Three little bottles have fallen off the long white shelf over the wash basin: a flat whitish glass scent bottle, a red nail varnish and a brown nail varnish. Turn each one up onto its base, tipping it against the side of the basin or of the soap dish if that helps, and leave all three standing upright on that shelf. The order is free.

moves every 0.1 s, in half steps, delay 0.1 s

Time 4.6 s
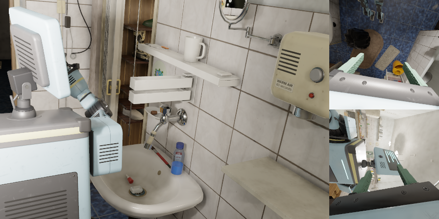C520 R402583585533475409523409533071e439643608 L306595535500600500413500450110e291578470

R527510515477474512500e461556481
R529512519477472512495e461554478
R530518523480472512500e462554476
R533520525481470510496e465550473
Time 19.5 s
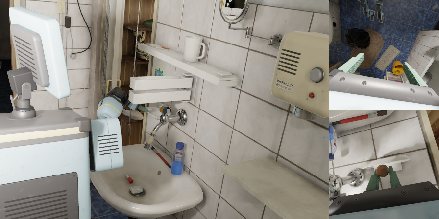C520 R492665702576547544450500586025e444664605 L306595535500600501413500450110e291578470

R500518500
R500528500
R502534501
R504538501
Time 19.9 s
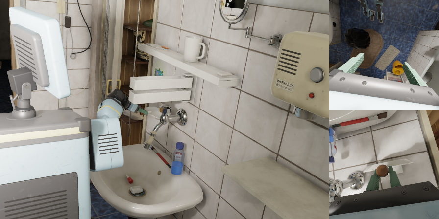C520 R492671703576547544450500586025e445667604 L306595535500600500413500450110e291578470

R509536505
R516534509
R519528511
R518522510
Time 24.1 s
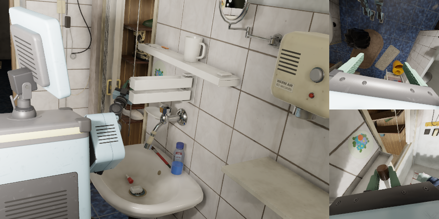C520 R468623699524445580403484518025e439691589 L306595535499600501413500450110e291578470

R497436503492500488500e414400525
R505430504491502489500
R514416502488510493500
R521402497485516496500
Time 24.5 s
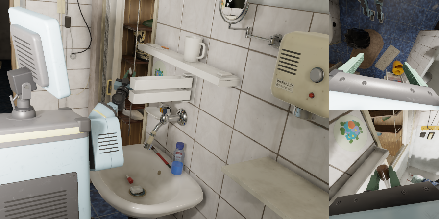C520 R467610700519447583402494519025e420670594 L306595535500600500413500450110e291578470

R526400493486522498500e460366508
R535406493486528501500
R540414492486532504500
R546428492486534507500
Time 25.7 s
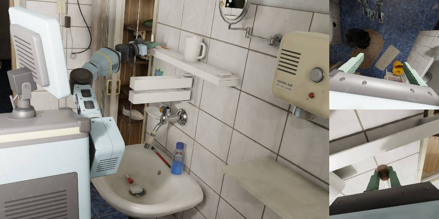C520 R497568696573482565433497574025e425601594 L306595535500600500413500450110e291578470

R557510516487512510500
R550518521495506506500
R534524521
R520526517
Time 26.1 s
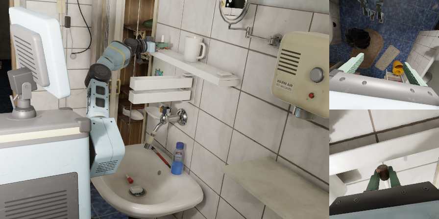C520 R510569699581494559441500581025e441598598 L306595535500600501413500450110e291578470

R509522508
R502520501
R498516499
R499516502497500500500
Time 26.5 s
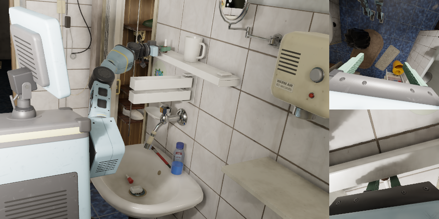C520 R512574701580493559441499581025e443600600 L306595535500600501413500450110e291578470

hold
hold
R502510504
R502506504500500503515
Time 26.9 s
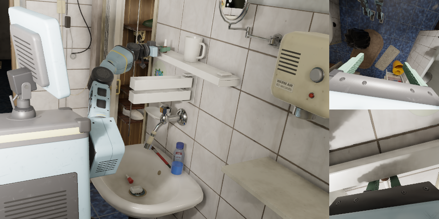C520 R512574701580493559441501581025e442601600 L306595535500600500413500450110e291578470

R502504504
hold
hold
R500496494
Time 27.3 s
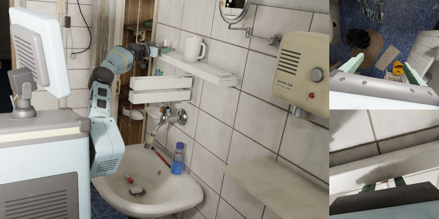C520 R512575702580494559441500581040e442601600 L306595535500600500413500450110e291578470

R491498492
R479498488
R461494475
R447488461
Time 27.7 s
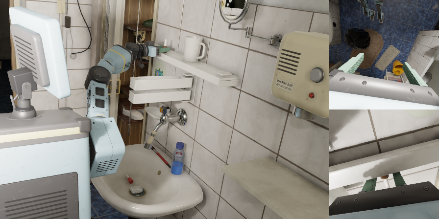C520 R508574698580494559441500580040e435599597 L306595535499600500413500450110e291578470

R441488455503504500500
R445494457507508504500
R456512463512516507500
R464530465517522511500
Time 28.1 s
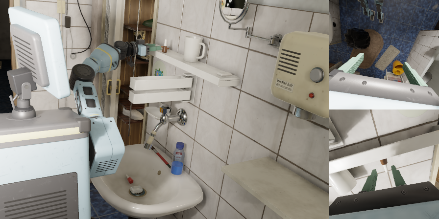C520 R497572690583493556444495583040e424598592 L306595535500600501413500450110e291578470

R470552467517526514500
R473566467514528517503
R473580467512530520500
R473588467510530522500
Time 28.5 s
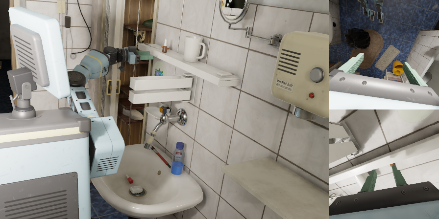C520 R491585682593498538462480591043e415606592 L306595535500600500413500450110e291578470

R476596469508528525500
R478600471507526526500
R476602469507526526500
R475604471507526526500
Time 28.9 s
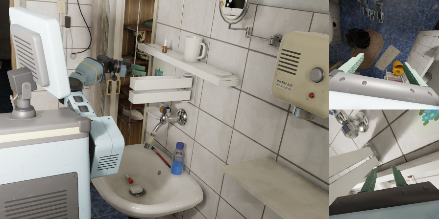C520 R485606675597513518486470594043e412614593 L306595535499600501413500450110e291578470

R475608474507524529500
R479610475507522529500
R481612476507522529500
R481612479507522529503
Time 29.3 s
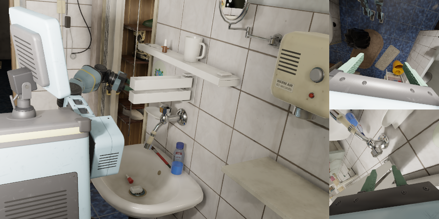C520 R480630670594533503510464593043e411619594 L306595535500600501413500450110e291578470

R483612483507522532500
R484614484508520531500
R488614487510518532500
R489616491510518532500
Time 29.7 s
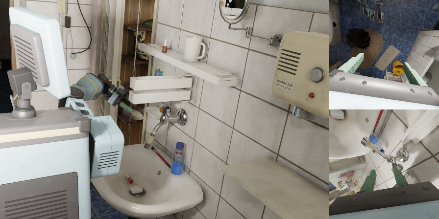C520 R476655666584554491533464587046e412624596 L306595535500600501413500450110e291578470

R492612494511518530500
R495614496511518530500e523514516
R498612499513518532500
R499610502513518532500
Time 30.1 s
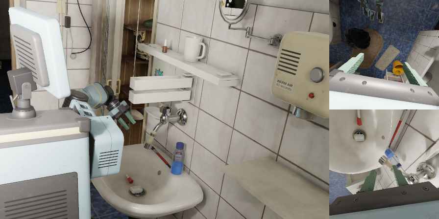C520 R475680665567573486553467578046e416628599 L306595535500600500413500450110e291578470

R502610504514516530500
R503610505515516531500
R506610505515516531500
R506610508515514531500
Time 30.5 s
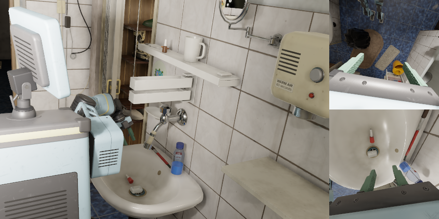C520 R475704666546588487569473567046e423634603 L306595535500600501413500450110e291578470

R508610509515514531500
R508608509517514530500
R506604508517512530500
R504596508515510528500
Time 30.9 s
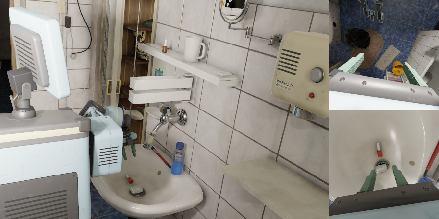C520 R477728667524597494581483556046e433642607 L306595535500600501413500450110e291578470

R503570505512508520500e536538504
R502544504508506512500e520528501
R500520503505502507500e510512501
R500506500
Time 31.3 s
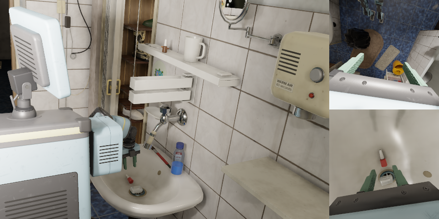C520 R477742669511599500586491550046e442649608 L306595535500600501413500450110e291578470

hold
hold
R500512500
R500528500500500500497e505536494
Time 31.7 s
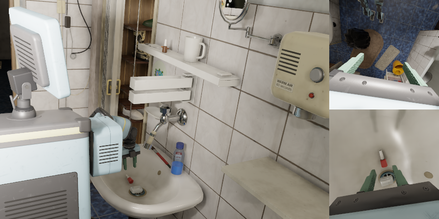C520 R477742669510599501586491551046e442650608 L306595535500600501413500450110e291578470

R503550500498500499500e515556492
R503564500498498499497
R504566498
R503554503500500500500
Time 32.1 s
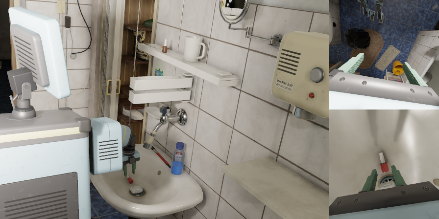C520 R478754668511599500585491551040e446660606 L306595535500600500413500450110e290578470

R503542500
R504532498
R500520500
R500512500
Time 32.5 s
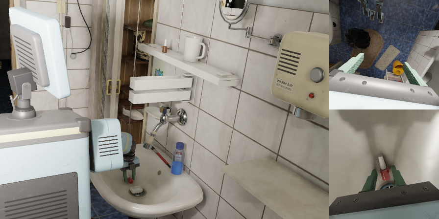C520 R478762669511599499585491551040e454670604 L306595535500600501413500450110e291578470

R500508500
hold
hold
R500508500500500500493
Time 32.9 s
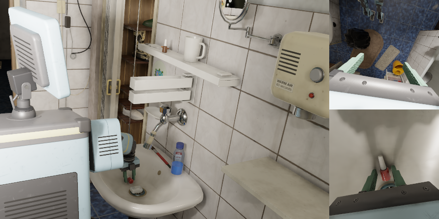C520 R478762669510599499585492551040e456671603 L306595535500600501413500450110e290578470

hold
hold
R506508502501500496493
hold
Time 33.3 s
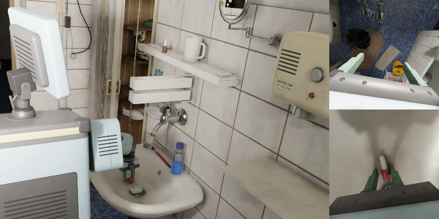C520 R477762668509600499585492552027e456671603 L306595535500600501413500450110e290578470

R506506502503502497493
hold
R507506504501500498493
R507504504
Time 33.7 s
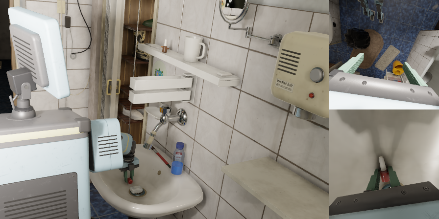C520 R477762668510600499586492551024e455671603 L306595535500600501413500450110e290578470

R506498502
R502484501
R500464503
R496446502501502498500
